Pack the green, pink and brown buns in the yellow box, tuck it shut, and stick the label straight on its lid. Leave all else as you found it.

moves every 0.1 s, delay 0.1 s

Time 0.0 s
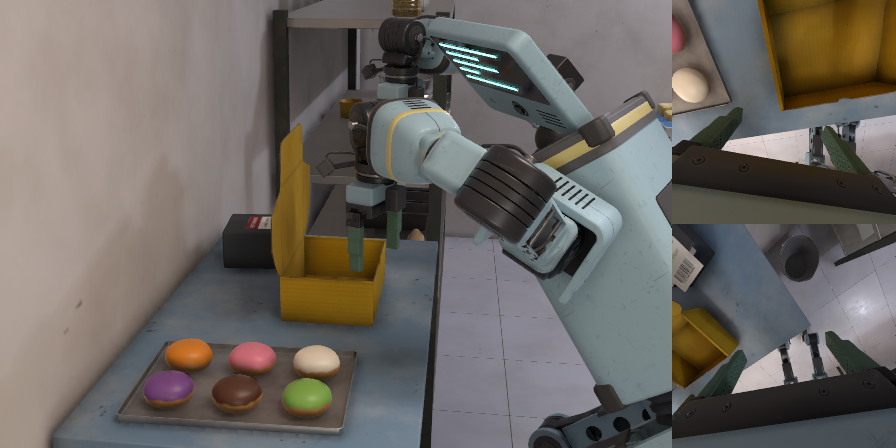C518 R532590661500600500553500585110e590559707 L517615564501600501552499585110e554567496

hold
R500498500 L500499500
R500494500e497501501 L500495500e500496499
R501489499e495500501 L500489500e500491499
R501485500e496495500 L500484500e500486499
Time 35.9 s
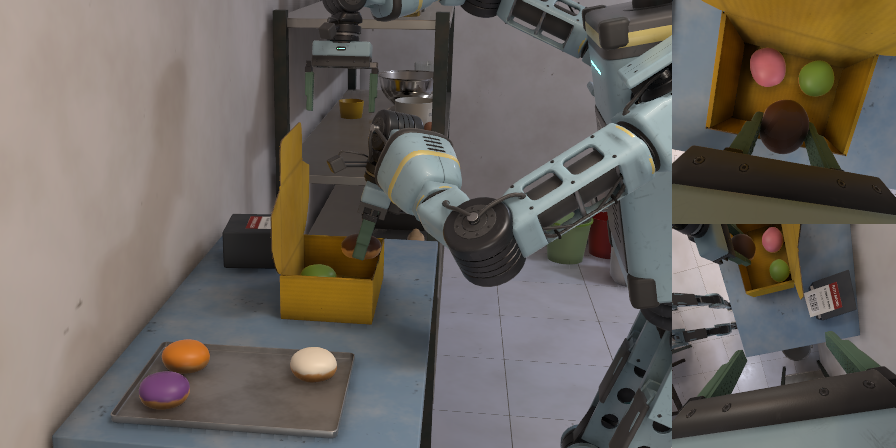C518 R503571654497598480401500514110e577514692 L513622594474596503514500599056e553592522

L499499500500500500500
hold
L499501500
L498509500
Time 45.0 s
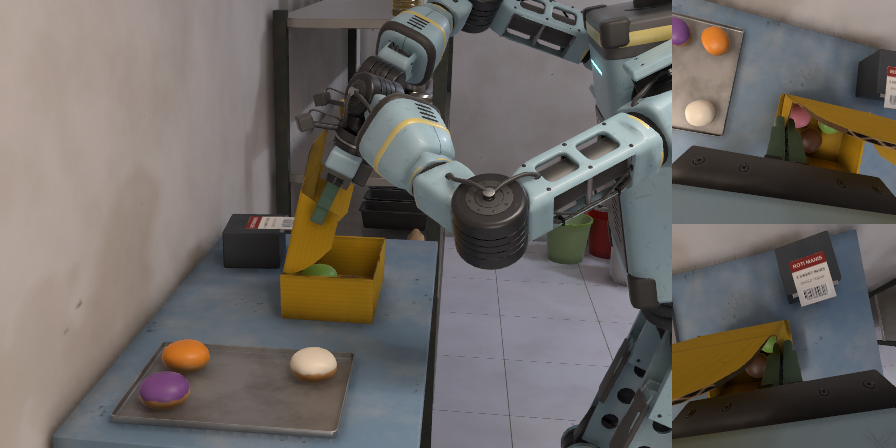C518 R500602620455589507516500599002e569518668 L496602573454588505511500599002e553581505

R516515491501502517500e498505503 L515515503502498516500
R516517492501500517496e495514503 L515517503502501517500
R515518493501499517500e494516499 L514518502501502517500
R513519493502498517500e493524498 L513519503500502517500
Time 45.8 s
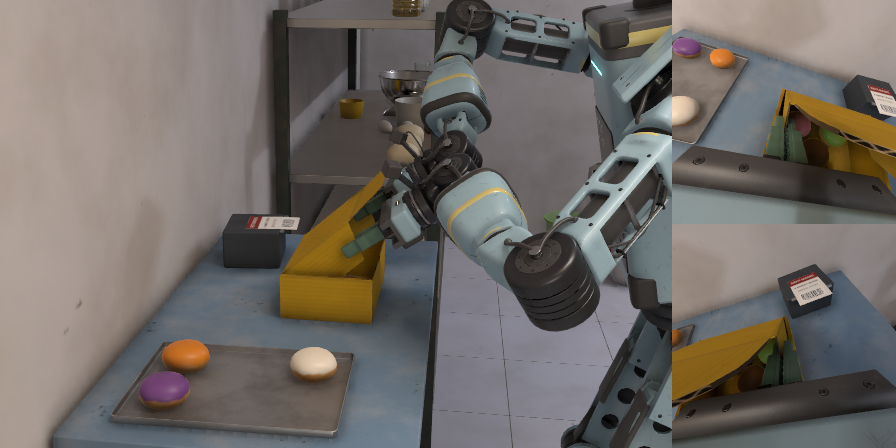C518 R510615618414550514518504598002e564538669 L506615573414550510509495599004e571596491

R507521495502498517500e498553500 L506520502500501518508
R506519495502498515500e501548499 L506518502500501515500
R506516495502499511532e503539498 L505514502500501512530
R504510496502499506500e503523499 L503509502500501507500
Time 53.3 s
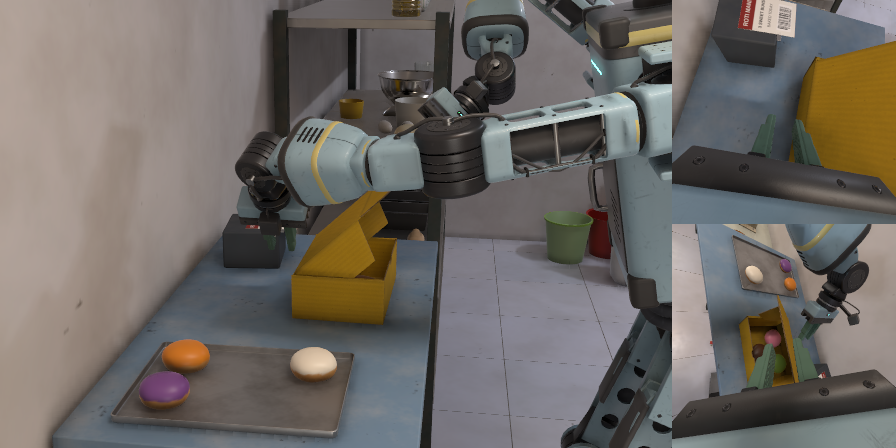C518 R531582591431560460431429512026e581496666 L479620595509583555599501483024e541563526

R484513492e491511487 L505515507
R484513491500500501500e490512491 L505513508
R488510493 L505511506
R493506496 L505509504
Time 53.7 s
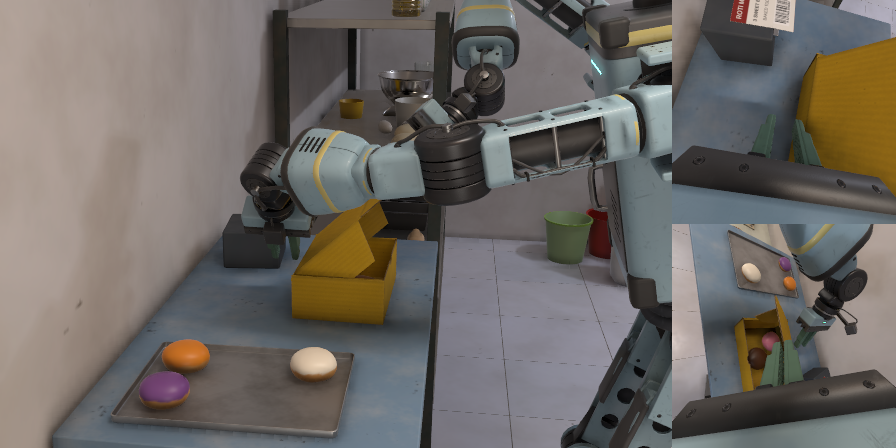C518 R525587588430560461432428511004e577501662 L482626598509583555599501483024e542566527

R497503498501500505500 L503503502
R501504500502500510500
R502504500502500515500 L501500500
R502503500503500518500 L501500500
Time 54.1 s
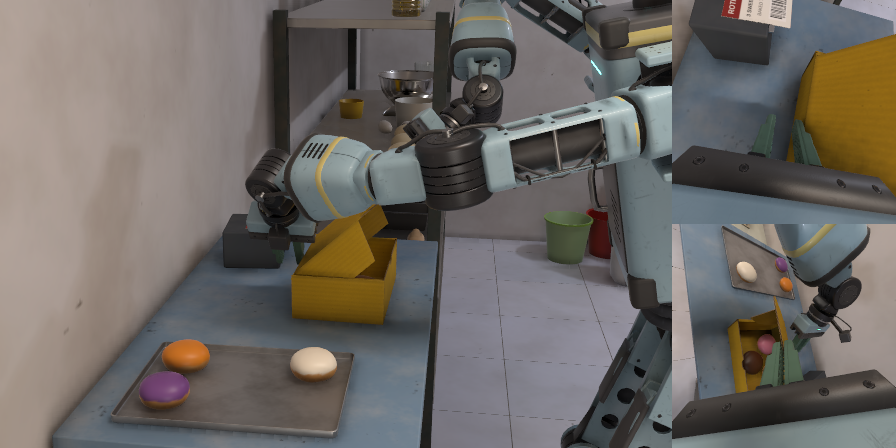C518 R524589587424553462440421510004e574506660 L483628599509583555599501483024e542567526

R502503499503500519500e488523490
R501503499503500519500e484534499
R501504500503500519500e483540503
R501504500503500519500e485541502
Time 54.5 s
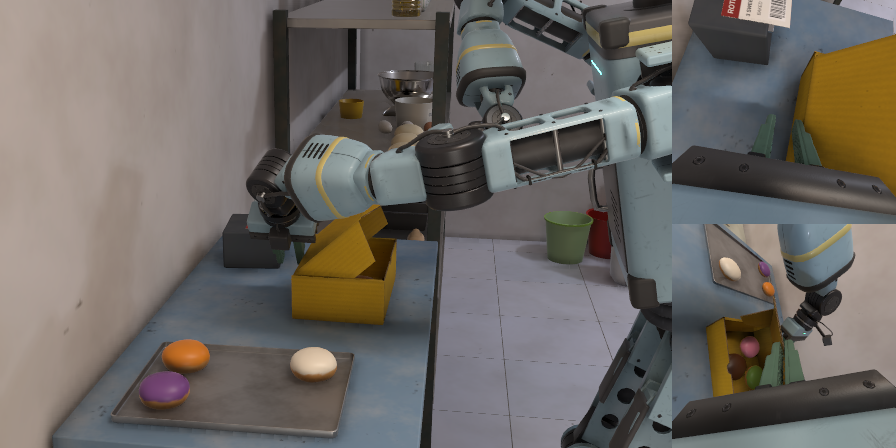C518 R525591587412531464464407506005e568519659 L483628599509583555599501483024e542567526

R501503500503500519500e488541501
R500504500503500520500e490542501
R500505500503500520500e493543501
R499506500503501519500e495543501 L501500500
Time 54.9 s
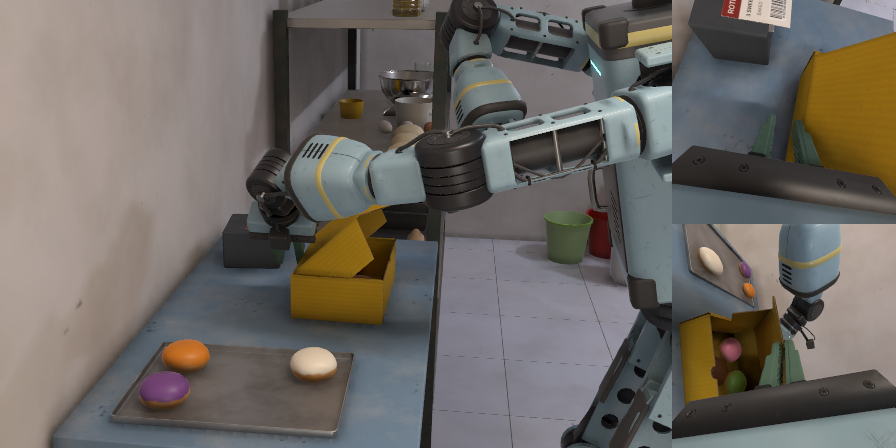C518 R525593587407504464496400501006e563537659 L483628599509583555599501483024e542567526

R498506500503501519500e497542502
R498507500503500520500e499541503
R498506500503500520500e502539503
R498506501503500519500e504537504
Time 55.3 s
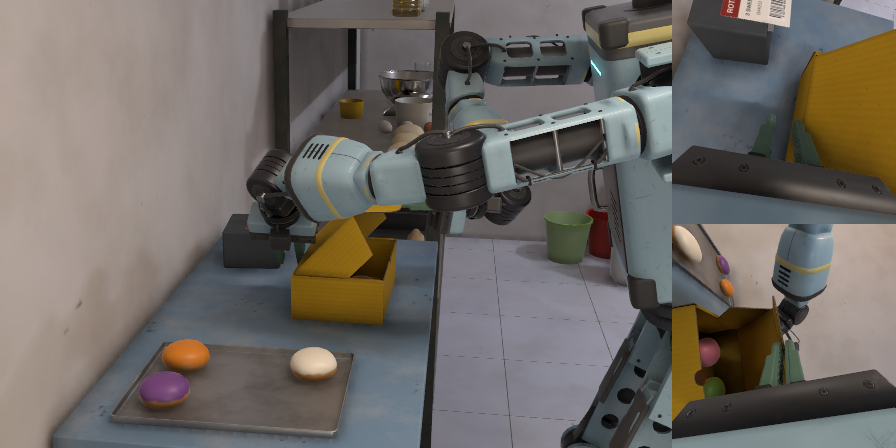C518 R525595587408481464521402497005e563555661 L483628599509583555599501483024e542567526

R497506501503500519500e505536504
R496507501503500518503e506533504
R496507501e505524505
R497506501500500501505e504514507
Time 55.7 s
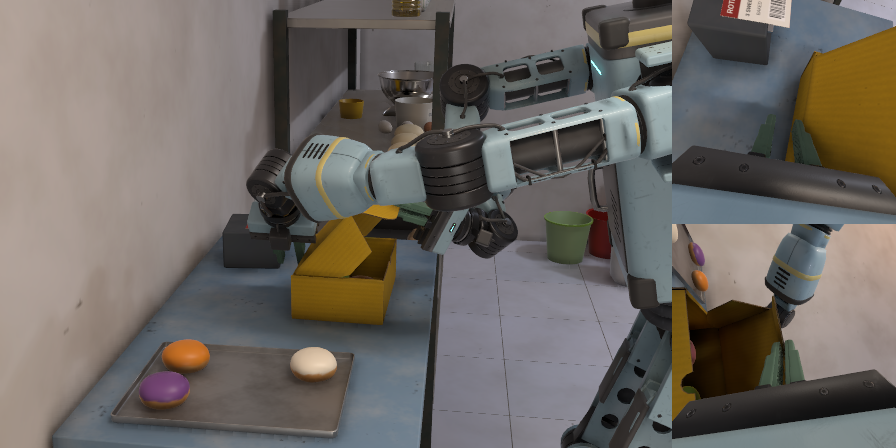C518 R524599587416460463546411493007e565568663 L483628599509583555599501483024e542567526

R497506500498500492500e504512515
R498505500497500485507e505511522
R498506500497500481500e504505520
R498507501497500481509e502498514
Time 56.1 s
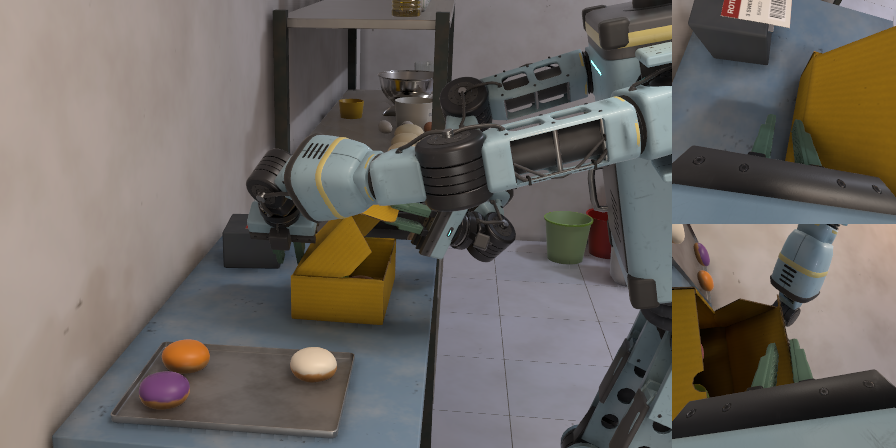C518 R523601587411472464532405495019e567572670 L483628599509583555599501483024e542567526

R499510500497500481500e501496510
R500514500497500481508e500498509
R501517499497499481500e501500508
R502520499497499481508e501500507 L500500500500500502500
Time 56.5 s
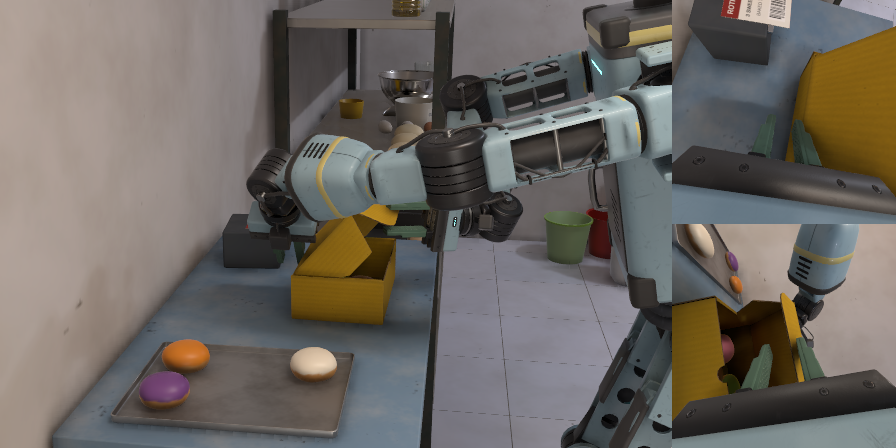C518 R523607587406500465500400500036e567571674 L483628599509583555599501483024e542567526

R502519499496500481500 L499499500500500505500
R501519500497500481506 L499499499501500507500
R500517500497500481500 L499498499502500511500
R500515500497500481500e500494506 L499497500502500514500e504495475
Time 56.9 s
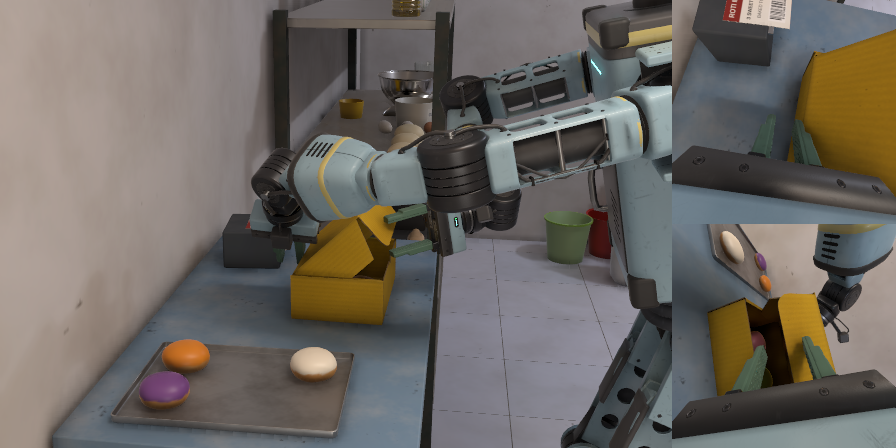C518 R523614587409521464475403504050e568572677 L483627599502583556598509483024e543567520

R501513500497500481500e499491505 L499496500502500515500
R502510500497500483500 L499496500503500516500
R503509499498500487500 L499496500503500518500
R504509499499500491500 L499497499503500519500
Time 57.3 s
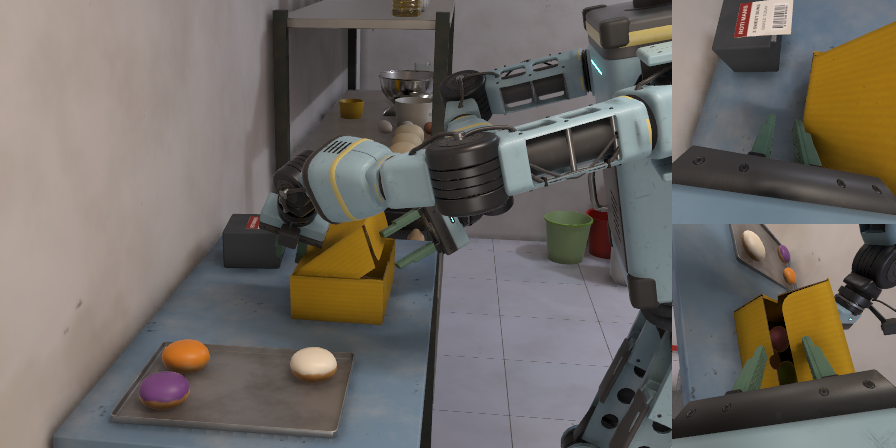C518 R524620587418543463451413509050e568569679 L482625599482578559593533484024e545565510

R503509499499500495500 L499497499503499519500
R504510499499500497500 L499498499503499519500
R506509498500500498500 L500499500503500516500
R507506498500500499500 L500500500503500513500
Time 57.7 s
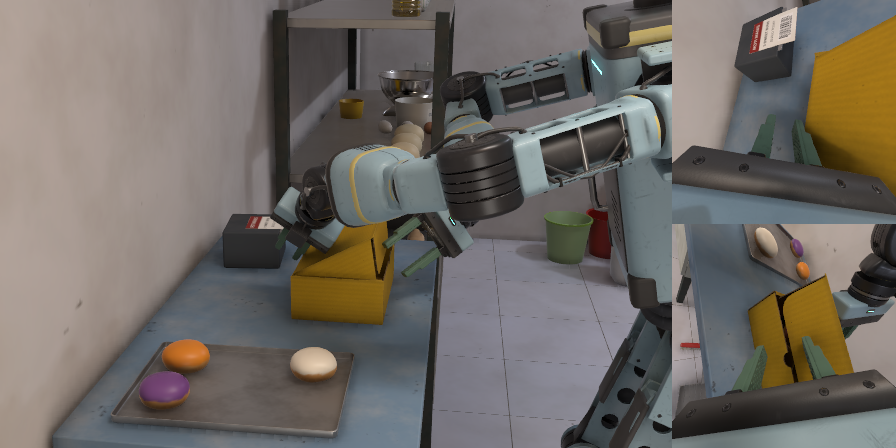C518 R527624587421549462444418510050e569571679 L482622599462568562580558486024e548564503

R504503499 L500501500503500508500
R502501500
hold
R500500500
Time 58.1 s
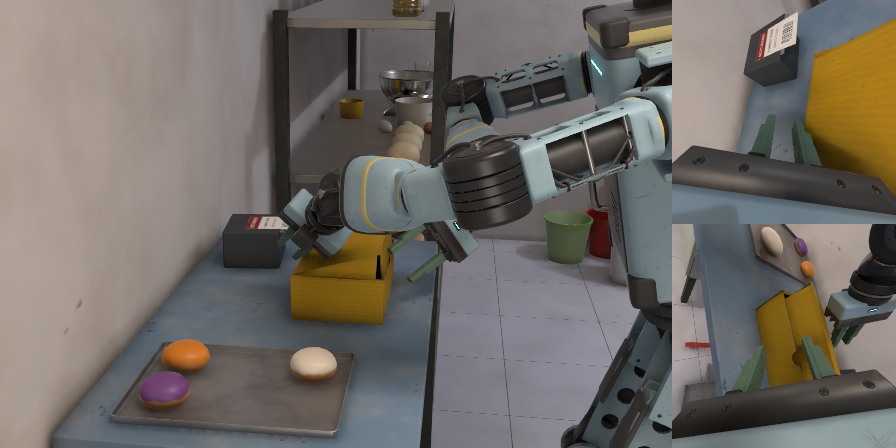C518 R528625586422549462444418510050e569572679 L482622599456563564575565487024e549566502

R501500500 L498500500
R507498501 L497494500
R513495506500500500486e500495506 L497488500499500499500
R512490523e503489521 L502486500494498495500
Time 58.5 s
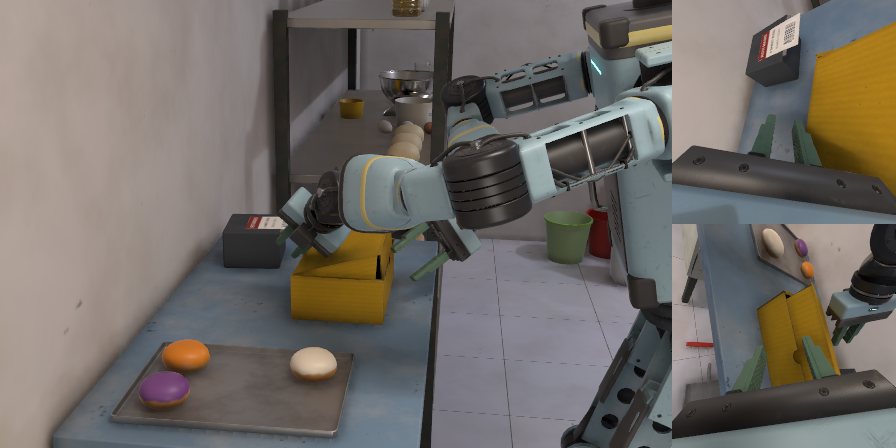C518 R531624587422549462444418510045e569571680 L481620599456564563575565487024e549564502

R508487540501500501482e508486537 L510489499489496491476
R505486550501501503500e514485545 L518491499487495488500e493478508
R502486552502502505500e518485545 L523492498486495487500
R500487552503503506500e521487543 L526492497486495488500
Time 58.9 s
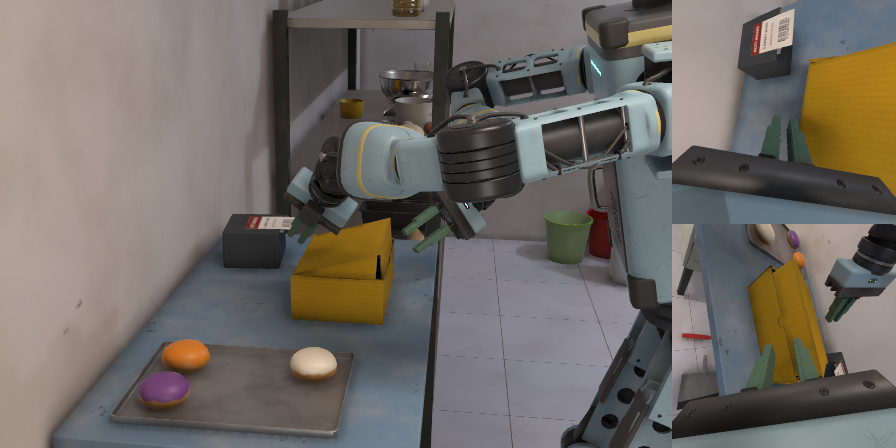C518 R534618607419547464447415509027e574565698 L488615598464580547585549482000e546555505

R497489552503503508500e524489541 L529494496487495488500
R488490551504504510500e524492536 L530493497487496487500
R477491548505505512500e521494528 L530492497487496487500
R465498539505506513500e512500514 L530494497486495487500
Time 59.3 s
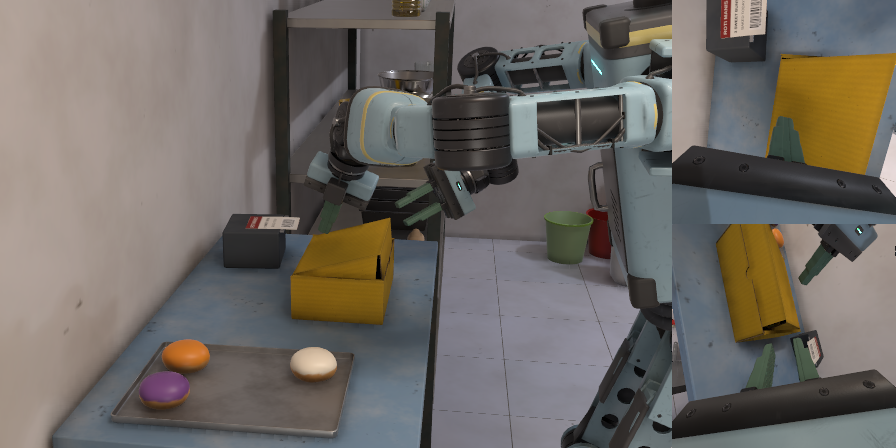C518 R529614629411536472461408507027e584561714 L501612596477593527594529480000e544549509

R456500530505506513500e503504502 L528494497486495488500
R452503522505505511500e496506494 L526496497487496488500
R451505516504504510500e492508489 L523500496488496488500
R452506510502503507500e489507485 L516506497490496490500
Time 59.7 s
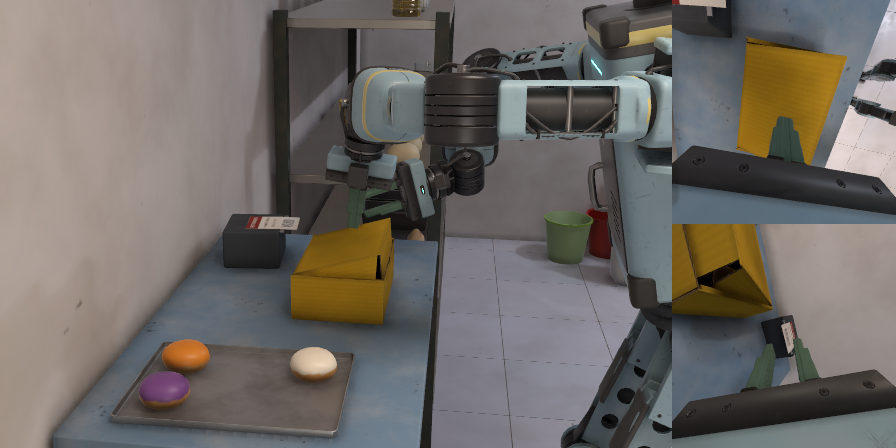C518 R508614640404521480478402502027e583563713 L512611595493600507598508483000e541544517

R456506507501502504500e488506484 L510514498492497493500
R466506503501501502500e491505487 L507523498
R478504501e494504490 L506526499499500499500
R489501500500500501500e497501494 L504523499
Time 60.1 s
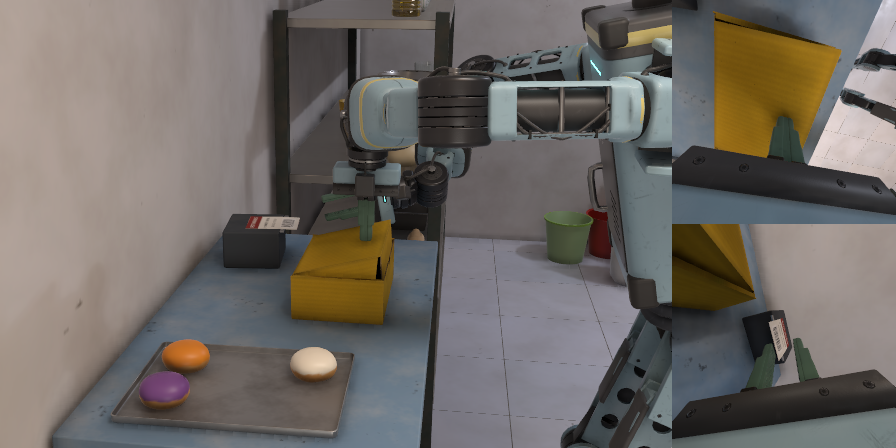C518 R493617642403517482482402501027e580565707 L516619594499600499599501486000e540548521

Re498501498 L502519499
L501514500
L500509500
L500504500
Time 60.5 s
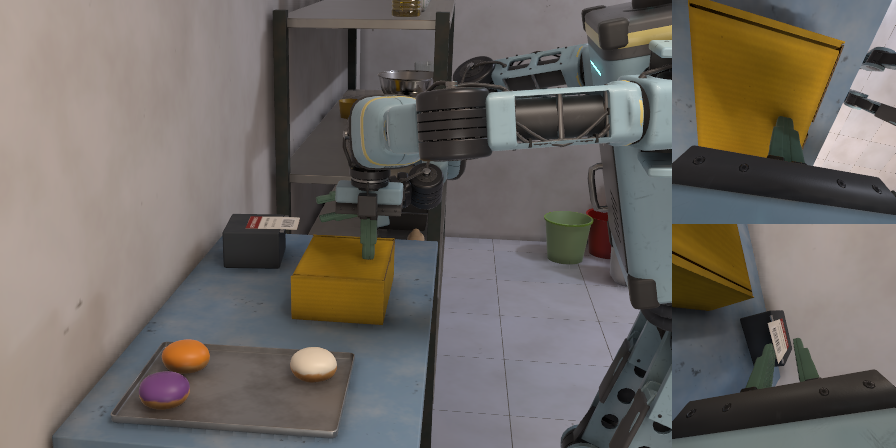C518 R492617642403517482483401501027e579566707 L517625594499600500599501486000e540551521

L500501500
L500494500
L499485500
L492476501
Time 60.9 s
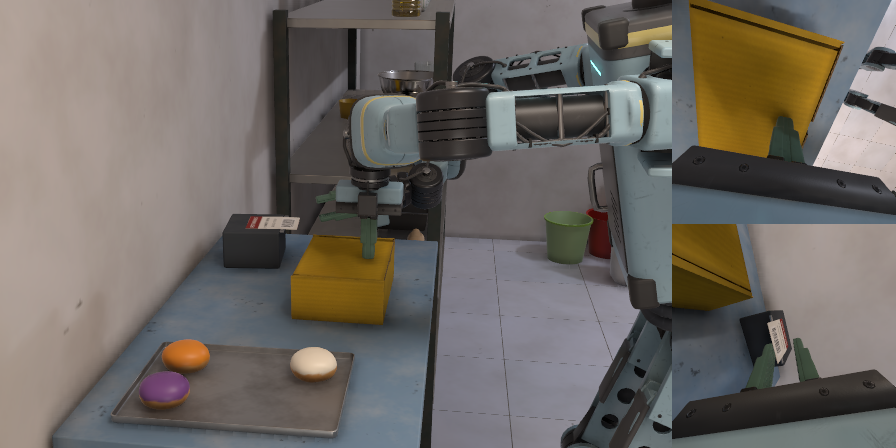C518 R492617642403517482483402501027e579566707 L516622594499600500599501486000e540550521

L483473503
L471476505
L464483505e498492519
L469488505
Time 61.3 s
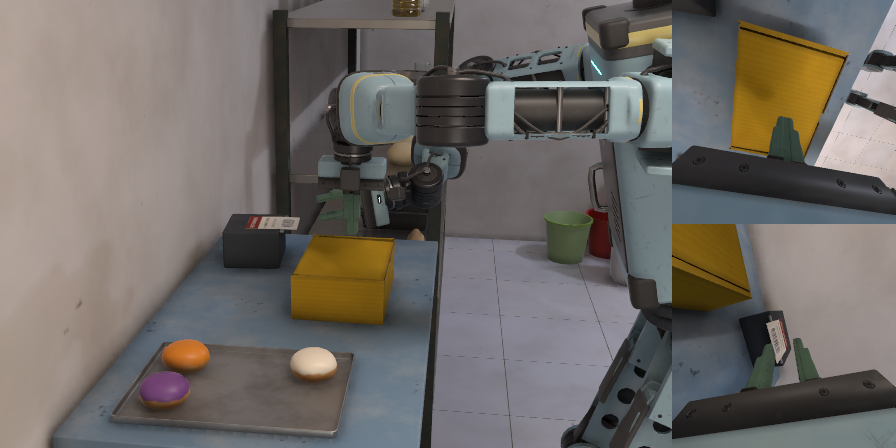C518 R492617642403517482483402501027e579566707 L505612595500600499599500486000e540546526

L478491504
L489496501
L497499500
hold
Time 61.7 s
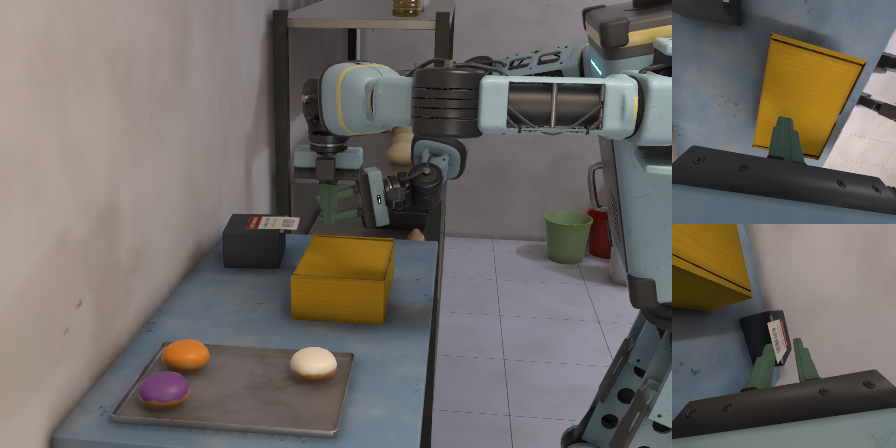C518 R492617642403517482483402501027e579566706 L499610596500600499599500486000e539545530

hold
R497506500
R493512499
R488516498
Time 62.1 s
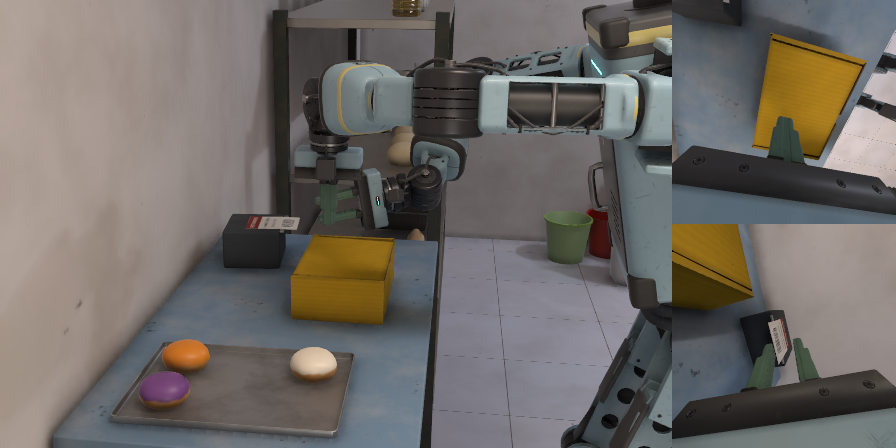C518 R491619642403517482483401501027e579567705 L499610596499600499599501486000e539545530

R483515499
R480510500
R481505500
R487502501
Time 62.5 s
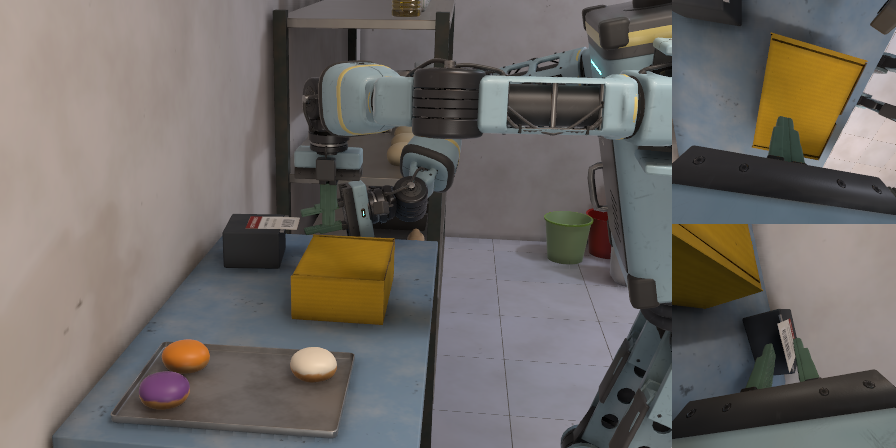C518 R483624642403517482483401501027e577571700 L499610596499600499599501486000e539545530

R493501500500500499473
R496500500 L500500500
R497500500e497497497
hold
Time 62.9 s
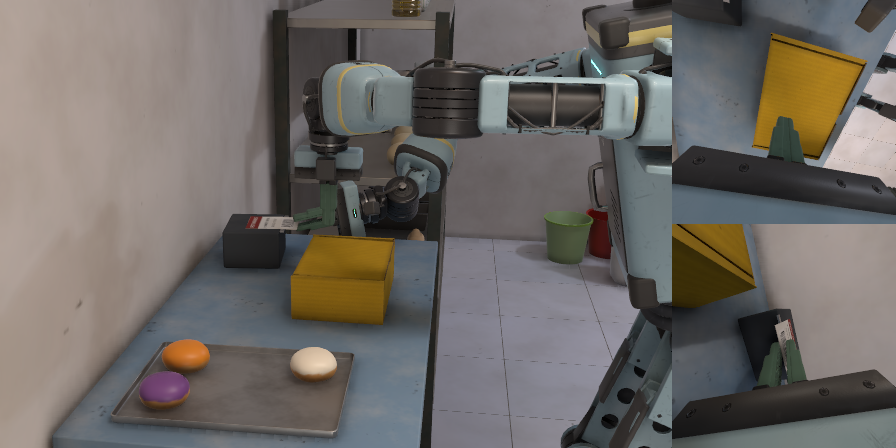C518 R480624642403517482483402501001e576571698 L499610596499600499599501486000e539545530

hold
R500503500
hold
hold
hold
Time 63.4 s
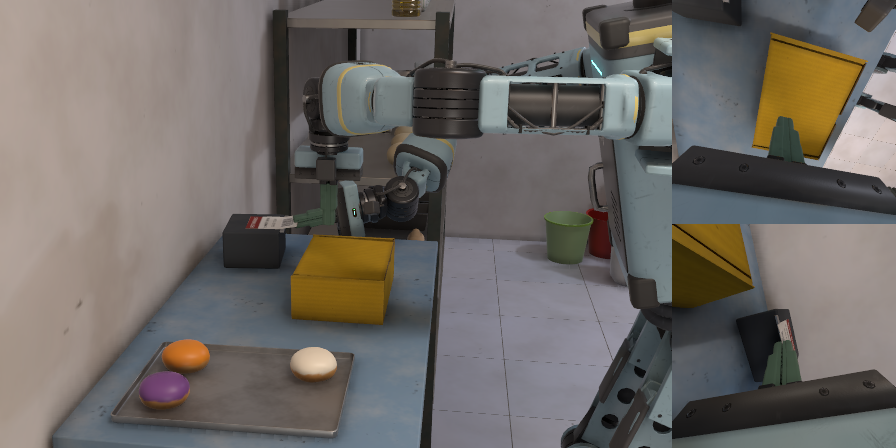C518 R480624642403516482483401501000e576571698 L499610596499600499599501486000e539545530

R500496500
R500489500
R502480498
R507477494500501500500
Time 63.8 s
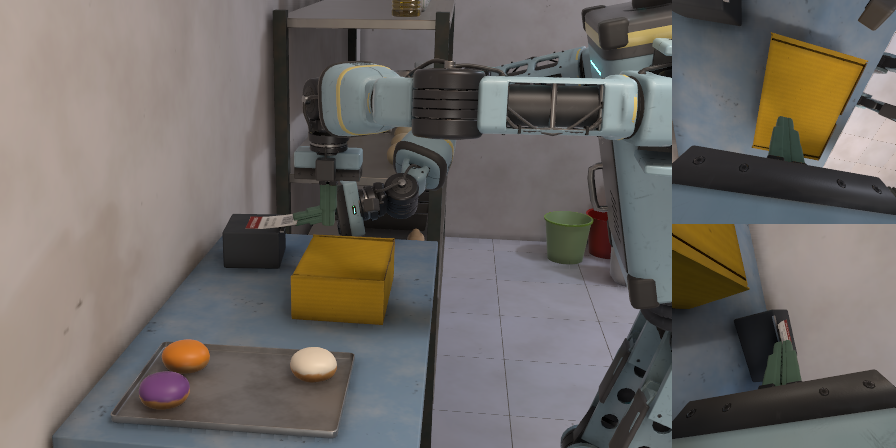C518 R480620642403517482482402501000e576568700 L499610596499600499599501486000e539545530

R516480485500502500500e497487501
R525487475500502500500e496492496
R530491470500502500500e495498492
R531493470500502500500e495502489
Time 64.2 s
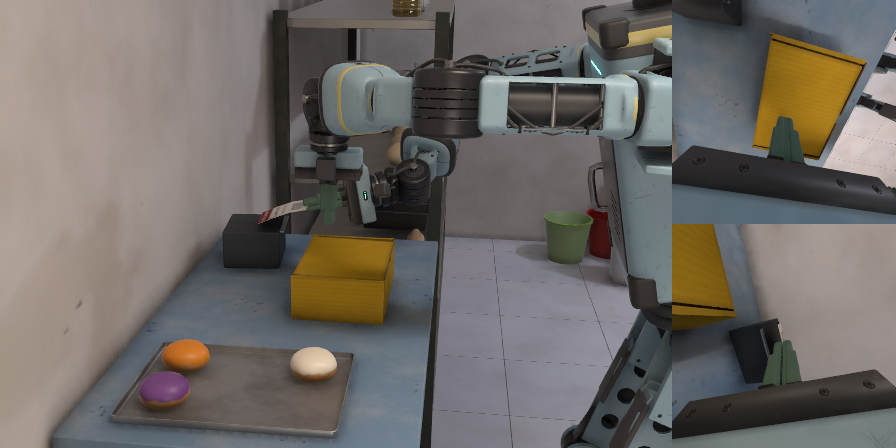C518 R489613634403517485482402501000e574564699 L499610596499600499599501486000e539545530

R531497469500502500500e494506486
R531499468500502500500e493509482
R529501466500502500500e492512478
R527501465500502500500e492513473
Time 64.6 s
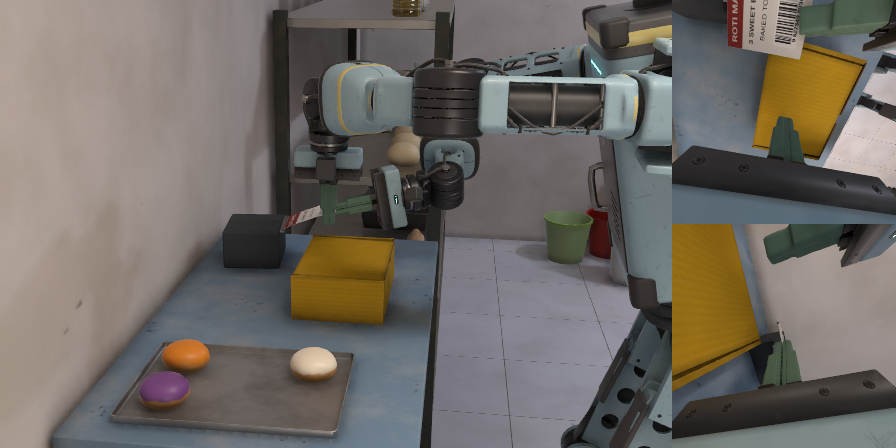C518 R503612620402518488482402502000e571567692 L499610596499600499599500486000e539545530

R524502463500502500500e493514469
R521502462500502500500e493514465
R517501460500502500500e494513462
R513499462500502500500e495511463
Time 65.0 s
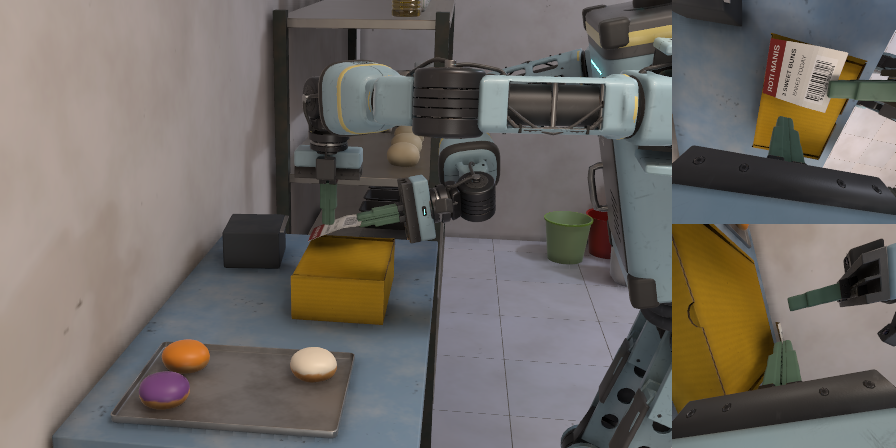C518 R513612604402518491482402502000e569573677 L499610596499600499599501486000e539545530

R509496470e497506471
R505497481500501500500
R502498491
hold
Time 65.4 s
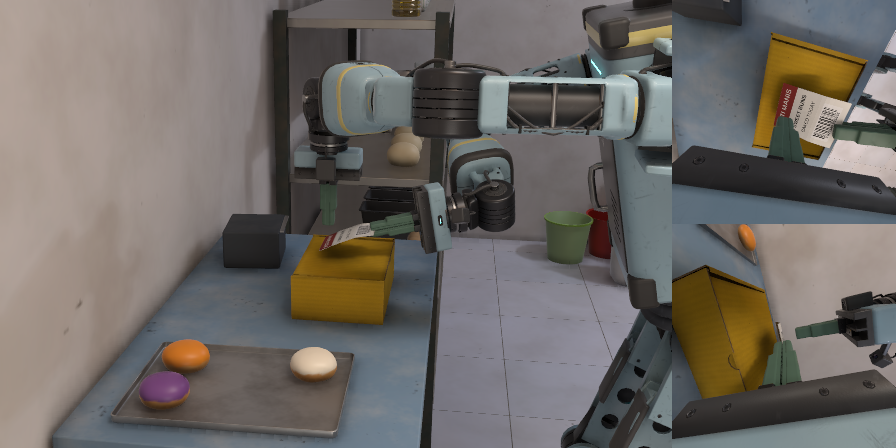C518 R516611592402517493482402503000e568575668 L499610596499600499599501486000e539545530

hold
hold
R497502498
R495506495 L500501500
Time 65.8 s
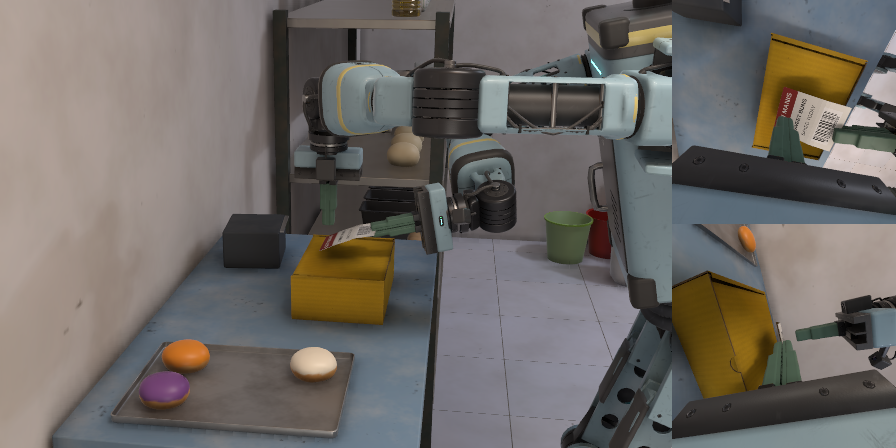C518 R516611592402517493482402503000e568575668 L499610596499600499599501486000e539545530

R496511496 L499508500
R498514498 L499516501
R500514500 L500523501
R500511500 L500526502
